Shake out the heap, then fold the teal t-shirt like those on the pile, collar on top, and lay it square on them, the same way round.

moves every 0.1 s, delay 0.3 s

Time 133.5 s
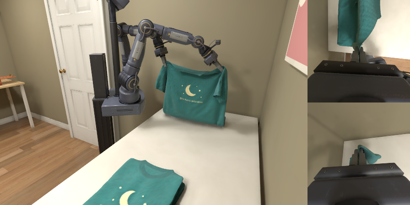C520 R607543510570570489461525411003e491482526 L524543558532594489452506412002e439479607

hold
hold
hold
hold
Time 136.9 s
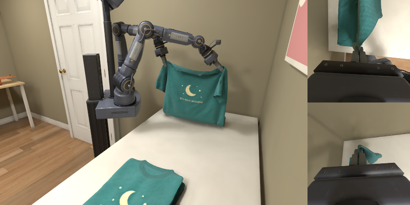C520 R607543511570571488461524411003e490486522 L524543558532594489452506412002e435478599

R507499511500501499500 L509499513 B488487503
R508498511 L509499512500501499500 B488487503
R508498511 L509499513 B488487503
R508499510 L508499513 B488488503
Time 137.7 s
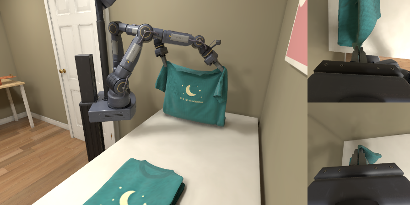C520 R608543511570570489461525411003e489490518 L524543558532594489452506412002e431477591

R507499510499501500500 L508499512 B489488503
R507499509 L507498511500501500500 B490489503
R506499509 L506499510 B490490503
R506499508 L506500510 B491490502
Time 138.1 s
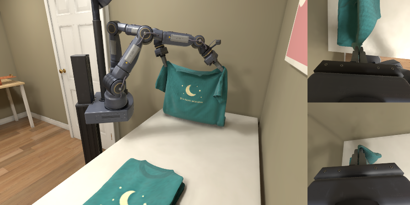C520 R608543511570571489461525411003e488493516 L524543558532594488452506412002e430477586

R504499507 L505499509 B491491502
R504498507 L505499508 B492492502
R504499507500501500500 L505499508 B493493502
R504499506 L504499506500501500500 B494493502
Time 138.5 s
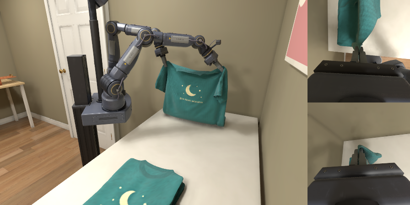C520 R608543511570571488461524411003e488495515 L524543558532594488452506413002e429477583

R504500504 L504500506 B494494501
R502499504 L502499505 B495495501
R501498504 L501499504 B496496501
R501498504 L501499504 B497496501
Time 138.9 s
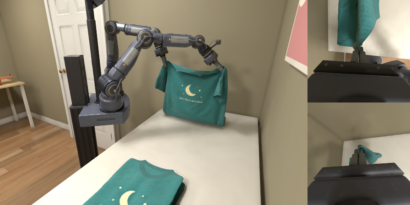C520 R608543511570571488461524411003e488498513 L524543558532594489452506412002e429477580

hold
L500499501 B499499500
hold
hold
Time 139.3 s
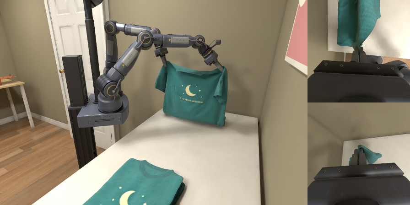C520 R608543511570571488461524411003e488499512 L524543558532594489452506413002e428477578

hold
R499499500
hold
hold
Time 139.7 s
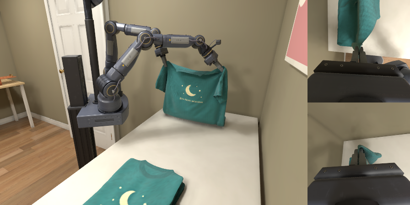C520 R607543510570571488461524411003e488499511 L524543558532594489452506413002e428477578

hold
hold
hold
hold
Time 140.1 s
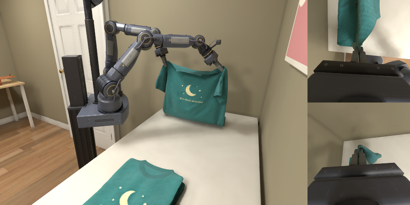C520 R608543510570571488461524411003e488499511 L524543558532594489452506413002e428477578

hold
hold
hold
hold
hold
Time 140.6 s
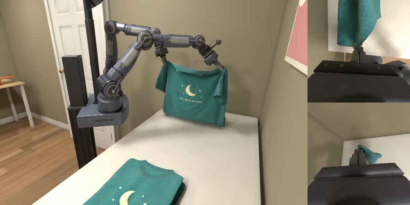C520 R608543510570571488461524411003e488499511 L524543558532594489452506413002e428477578

hold
R494507491499500502500 L494508491498500502500
R489516482499501503500 L489516482496501505500
R486520477499501504500 L486520478495501506500
R486519478499501505500 L486520478494501506500
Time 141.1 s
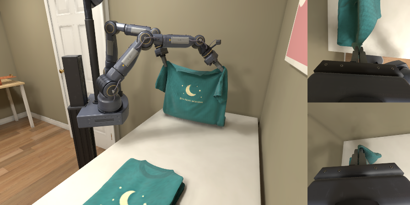C520 R607543510570571488461524411003e488499511 L524543558532594488452505412002e428477578

R486519479499501505500 L486520478494501506500
R487519479498501504500 L487520479495502506500
R487520478498501504500 L486520478495502506500
R487519478499501505500 L486520479495501506500
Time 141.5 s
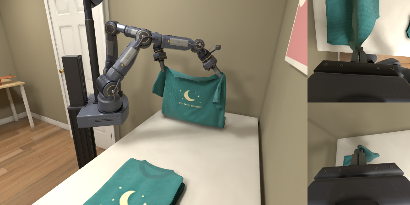C520 R602552501565575487458520411003e486497508 L519552548523595481451495413002e430478576

R486519479499501505500 L487519479495501505500
R486519479499501504500 L487519479494501505500
R487519478498501504500 L486519479494501506500e509504491
R487519478498501505500 L486519479495501506500
